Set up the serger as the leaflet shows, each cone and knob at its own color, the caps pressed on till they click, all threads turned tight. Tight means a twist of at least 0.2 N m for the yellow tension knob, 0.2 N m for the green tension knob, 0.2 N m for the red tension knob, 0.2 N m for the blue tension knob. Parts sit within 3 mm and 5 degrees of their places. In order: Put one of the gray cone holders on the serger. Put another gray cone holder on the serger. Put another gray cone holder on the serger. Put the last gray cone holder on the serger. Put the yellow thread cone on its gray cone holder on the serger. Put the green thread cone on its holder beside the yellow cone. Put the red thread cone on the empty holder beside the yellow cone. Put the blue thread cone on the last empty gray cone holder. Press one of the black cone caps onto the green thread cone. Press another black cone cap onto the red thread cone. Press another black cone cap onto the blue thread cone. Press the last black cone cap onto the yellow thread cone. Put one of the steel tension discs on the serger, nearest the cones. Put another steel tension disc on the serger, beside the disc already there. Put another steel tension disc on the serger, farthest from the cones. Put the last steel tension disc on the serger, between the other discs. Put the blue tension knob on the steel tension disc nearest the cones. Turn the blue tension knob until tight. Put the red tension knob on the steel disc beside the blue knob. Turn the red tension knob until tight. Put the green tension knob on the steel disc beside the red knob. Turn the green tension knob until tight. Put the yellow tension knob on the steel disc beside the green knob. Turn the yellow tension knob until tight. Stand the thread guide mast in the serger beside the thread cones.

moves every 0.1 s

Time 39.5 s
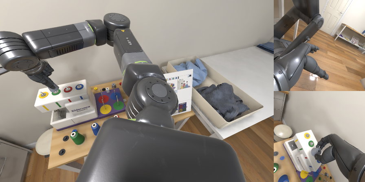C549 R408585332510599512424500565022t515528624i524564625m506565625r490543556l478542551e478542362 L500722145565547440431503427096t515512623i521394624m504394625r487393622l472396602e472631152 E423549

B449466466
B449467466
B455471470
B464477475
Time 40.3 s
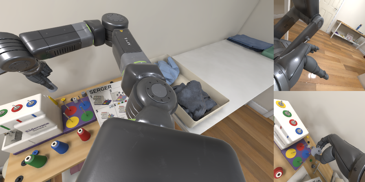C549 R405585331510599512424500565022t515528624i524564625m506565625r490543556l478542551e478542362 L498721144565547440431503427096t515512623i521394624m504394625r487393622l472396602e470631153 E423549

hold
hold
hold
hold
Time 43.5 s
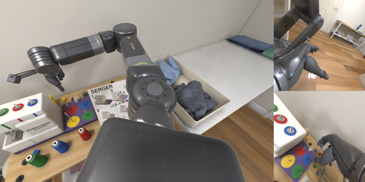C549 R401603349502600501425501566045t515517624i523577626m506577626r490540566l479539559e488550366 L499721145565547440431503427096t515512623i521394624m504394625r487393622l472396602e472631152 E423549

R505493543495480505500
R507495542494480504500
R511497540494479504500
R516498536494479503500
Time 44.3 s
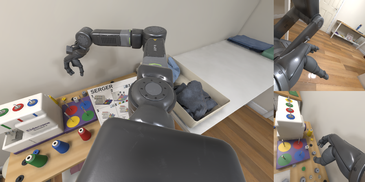C549 R416601370497599483402500518045t515517624i523577626m506577626r490540566l479539559e517553367 L498721145565547440431503427096t515512623i521394624m504394625r487393622l472396602e472631152 E423549

R533506487493479500500
R531508483493479500500
R529512481493480500500
R527514480493480499500
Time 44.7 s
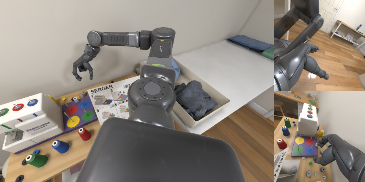C549 R429605364502597474400499490045t515517624i523577626m506577626r490540566l479539559e526553365 L498721145565547440431503427096t515512623i521394624m504394625r487393622l472396602e471631152 E423549

R525518480493480498500
R523522479493479498500
R521526481493479498500
R519530481493479497500
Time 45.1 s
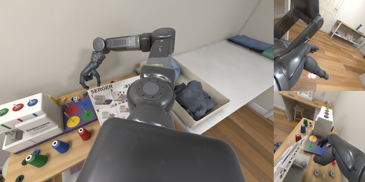C549 R439614356513594467407500463045t515517624i523577626m506577626r490540566l479539559e527554365 L498721145565547440431503427096t515512623i521394624m504394625r487393622l472396602e471631152 E423549

R517533482493480496500
R514537484494480496500
R511542486494480496500
R509547488494480496500e460508506
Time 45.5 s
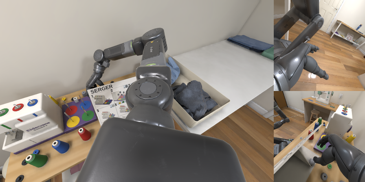C549 R445629350527590464420500439045t515517624i523577626m506577626r490540566l479539559e518555367 L498721145565547440431503427096t515512623i521394624m504394625r487393622l472396602e471631152 E423549

R506552490495480495500e453511503
R503552493496481496500e448513500
R501544495497485496500e457516497
R501531497498490498500e472515496
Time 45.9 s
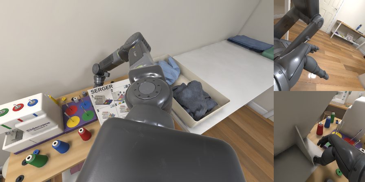C549 R447648347540586467436500423045t515517624i523577626m506577626r490540566l479539559e500561367 L499721145565547440431503427096t515512623i521394624m504394625r487393622l472396602e472631152 E423549

R500516498
hold
R499500500
hold
hold
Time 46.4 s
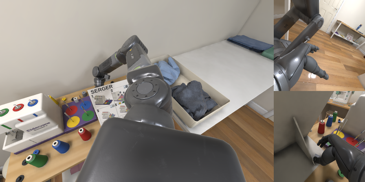C549 R447651347540586467438499421045t515517624i523577626m506577626r490540566l479539559e497563367 L498721145565547440431503427096t515512623i521394624m504394625r487393622l472396602e471631153 E423549

hold
hold
R500505503500498499500
R501510507501497499500
R501514509501496499500e491512497
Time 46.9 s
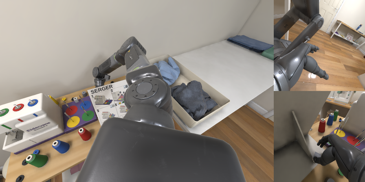C549 R448654349542585469440500420045t515517624i523577626m506577626r490540566l479539559e495565366 L498721145565547440431503427096t515512623i521394624m504394625r487393622l472396602e471631153 E423549

R501514509501497499500
R501517505
R500518502500499500500
R499518499
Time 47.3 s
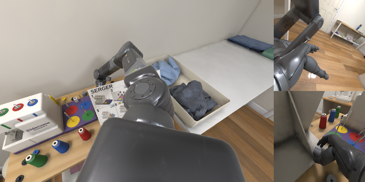C549 R448660352543585470442501418045t515517624i523577626m506577626r490540566l479539559e491569365 L498721145565547440431503427096t515512623i521394624m504394625r487393622l472396602e472631152 E423549

R499515499e496514496
R499509499
hold
hold
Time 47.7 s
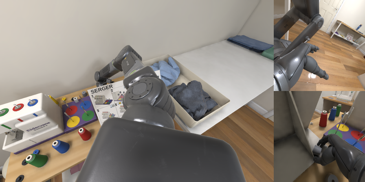C549 R448664352543585470442500418045t515517624i523577626m506577625r490540566l479539559e490573364 L499721145565547440431503427096t515512623i521394624m504394625r487393622l472396602e472631152 E423549

hold
hold
hold
Rm500501500
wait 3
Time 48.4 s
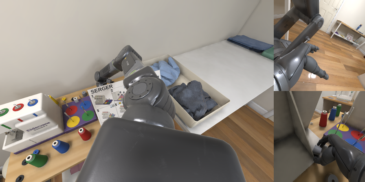C549 R448664352543585470442500418046t515516624i523577626m506578625r490540566l479539559e490573364 L498721145565547440431503427096t515512623i521394624m504394625r487393622l472396602e472631152 E423549

Rt500503500i500497500m500498500
Rt500509500i500491500m500492500
Rt500512500i500487500m500488500
Rt500511500i500488500m500488500
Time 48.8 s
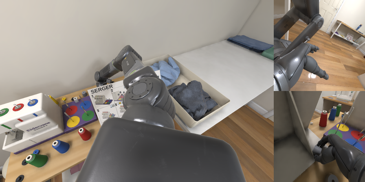C549 R448664352543585470442500418030t514524625i524569626m507569625r490540566l479539559e490573364 L499721145565547440431503427096t515512623i521394624m504394625r487393622l472396602e472631152 E423549

Rt500502499i500497499m499500500
Rt502511497i499493497m499500499r500501498l500501499
Rt503521493i498489496m499496497r500500497l501500497
Rt502516495i499490497m500496498r500500497l501501497
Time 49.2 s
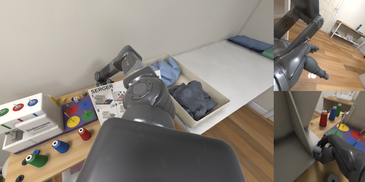C549 R448664352543585470442501418026t514527624i524569626m506567624r490540564l479539557e490573364 L498721145565547440431503427096t515512623i521394624m504394625r487393622l472396602e472631152 E423549

Rt502516496i498487497m500494499r500500497
R499499499r500500497l501500498
Rt503515496r500500497l500500498
Rr500500497l500500498
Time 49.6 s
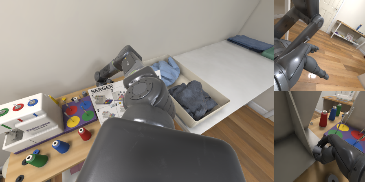C549 R448664351543585470442501418026t514527624i523568626m506566625r490540560l479540554e490573364 L499721145565547440431503427096t515512623i521394624m504394625r487393622l472396602e472631152 E423549

hold
Ri499488497r500501497l500501498
R499498499
R499496499
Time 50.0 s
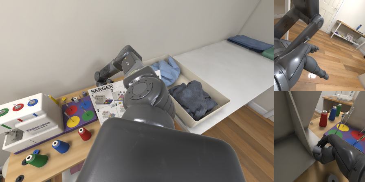C549 R449664351543585470442501418026t515527624i524568626m506566625r490541557l479541552e490573364 L499721145565547440431503427096t515512623i521394624m504394625r487393622l472396602e472631152 E423549

R499492499r499501499l500501499
R499488500
R499484500
R499483499r500502499
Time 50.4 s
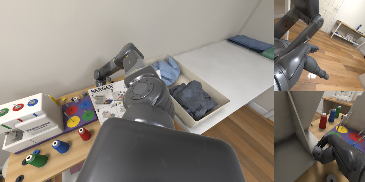C549 R448659351543585470442501418026t515527624i524568626m506566625r490542556l478542551e492571365 L499721145565547440431503427096t515512623i521394624m504394625r487393622l472396602e472631152 E423549

R499483499
R499483499
R499483499
R499483500
